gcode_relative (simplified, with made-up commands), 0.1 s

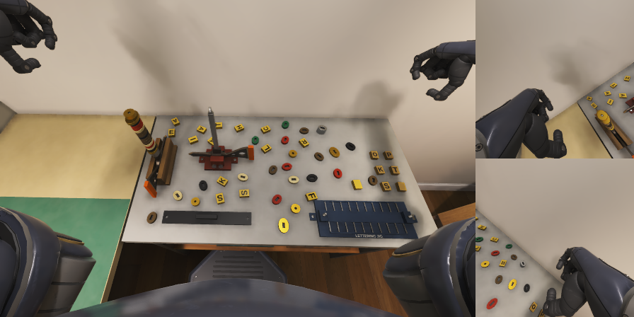R 494 -427 1078, -2 9 -100, 99 17 0, 26, tips 16 19 106, 16 75 108, 6 44 74, -10 40 66, -21 39 60. L 442 362 1178, 0 0 -100, -100 0 0, 26, tips 16 -19 106, 17 -75 108, 6 -43 75, -10 -40 66, -22 -39 60. Base. Head 1 60. Camera 100 1 1414, 50 1 -87, 2 -100 0

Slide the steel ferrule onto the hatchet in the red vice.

T1 G91 G1 X3.1 Y2.8 Z-6.7 A0.0 B0.1 C-0.5 S25.3
T1 M100 (index) 0.0 -2.1 -1.1
T2 G91 G1 X-0.9 Y6.6 Z-4.5 A-0.6 B0.1 C-0.5 S25.7
